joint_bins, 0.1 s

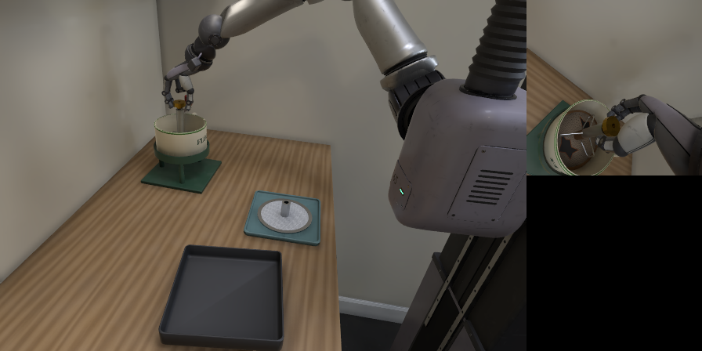R joints 148 25 2 89 -50 -27 37, 587 -302 1062, -2 1 -100, 95 -30 -2, 32, tips 14 17 104, 21 61 105, 5 63 105, -8 35 50. Torso joints 796. Base. Camera 326 477 1359, 4 -85 -52, -99 -9 7

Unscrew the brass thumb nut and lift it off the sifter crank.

119 112 121 117 141 107 162 105 128 128 128 128 128 128 129 128 128 128 128 128 128 128 128 128
